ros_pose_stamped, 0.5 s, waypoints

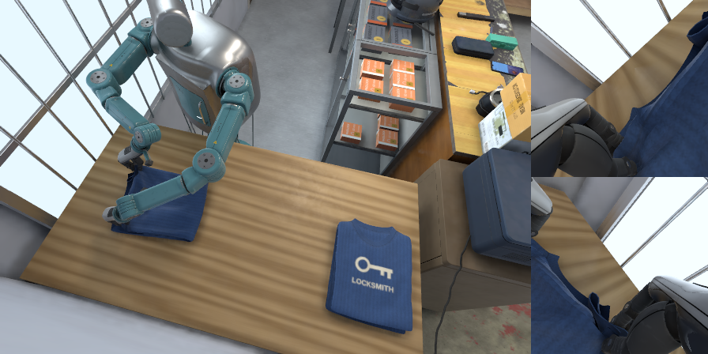R 499 44 80, 0 0 -100, 68 -73 0, 1, tips 15 34 124, 21 49 125, 1 51 124. L 671 158 26, 3 1 -100, -56 83 -1, 1, tips 15 -36 125, 21 -51 126, 6 -52 126. Base. Camera 633 774 1045, -40 -28 -87, -64 77 4
right_pose: {position: {x: 0.4990, y: 0.0442, z: 0.0800}, orientation: {x: -0.931, y: -0.365, z: 0.000, w: 0.001}}
right_gripper: {position: 0.0007}
right_thumb: {thumb_x: 0.0154, thumb_y: 0.0345, thumb_z: 0.1242}
right_index: {index_x: 0.0213, index_y: 0.0492, index_z: 0.1253}
right_middle: {middle_x: 0.0014, middle_y: 0.0511, middle_z: 0.1245}
left_pose: {position: {x: 0.6711, y: 0.1580, z: 0.0265}, orientation: {x: -0.292, y: 0.956, z: 0.002, w: 0.016}}
left_gripper: {position: 0.0008}
left_thumb: {thumb_x: 0.0151, thumb_y: -0.0356, thumb_z: 0.1247}
left_index: {index_x: 0.0213, index_y: -0.0513, index_z: 0.1257}
left_middle: {middle_x: 0.0059, middle_y: -0.0516, middle_z: 0.1259}
base: {forward: 0.0000, left: 0.0000, turn_left: 0.000}

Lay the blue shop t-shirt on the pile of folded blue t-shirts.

right_gripper: {position: 0.0000}
right_thumb: {thumb_x: 0.0203, thumb_y: 0.0745, thumb_z: 0.1031}
right_index: {index_x: 0.0174, index_y: 0.0212, index_z: 0.1093}
right_middle: {middle_x: 0.0051, middle_y: 0.0390, middle_z: 0.1176}
left_pose: {position: {x: 0.6718, y: 0.1569, z: 0.0230}, orientation: {x: -0.292, y: 0.956, z: 0.002, w: 0.016}}
left_gripper: {position: 0.0000}
left_thumb: {thumb_x: 0.0191, thumb_y: -0.0676, thumb_z: 0.1092}
left_index: {index_x: 0.0193, index_y: -0.0323, index_z: 0.1157}
left_middle: {middle_x: 0.0049, middle_y: -0.0426, middle_z: 0.1204}
base: {forward: 0.0000, left: -0.0002, turn_left: 0.000}
